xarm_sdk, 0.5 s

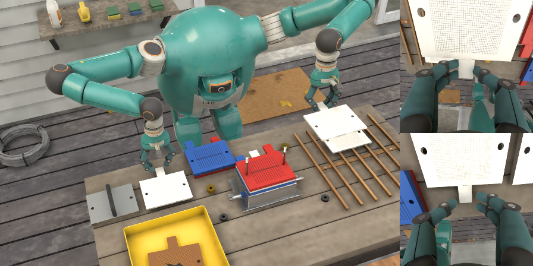R 379 -301 47, 1 -3 -100, -3 -100 3, 34, tips 0 -26 145, 12 25 146, -12 25 147. L 455 234 198, 3 3 -100, 0 -100 -3, 21, tips 0 19 145, 12 -19 146, -12 -19 146. Base. Camera 1437 -438 1146, -71 19 -68, 31 95 -5
right.set_servo_cartesian([378.7, -300.9, 46.9, 178.4, -0.7, -1.6])
right.set_gripper_position(231)
right.move_thumb(0.0, -26.2, 145.2)
right.move_index(11.5, 25.4, 146.2)
right.move_middle(-11.5, 24.9, 146.8)
left.set_servo_cartesian([455.0, 234.5, 197.6, -178.4, -1.7, 0.1])
left.set_gripper_position(144)
left.move_thumb(0.0, 19.0, 145.1)
left.move_index(11.5, -19.4, 145.6)
left.move_middle(-11.5, -19.4, 145.9)
base.move(0.0, 0.0, 0.0)

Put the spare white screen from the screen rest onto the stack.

right.set_servo_cartesian([383.8, -298.9, 22.0, 178.4, -0.7, -1.6])
right.set_gripper_position(158)
right.move_thumb(0.0, -22.7, 145.2)
right.move_index(11.5, 17.7, 146.2)
right.move_middle(-11.5, 19.4, 145.9)
left.set_servo_cartesian([455.1, 234.4, 197.7, -178.4, -1.8, 0.1])
left.set_gripper_position(43)
left.move_thumb(0.0, -11.6, 129.7)
left.move_index(11.5, 7.9, 132.1)
left.move_middle(-11.5, 6.6, 133.9)
base.move(-0.1, 0.0, 0.0)
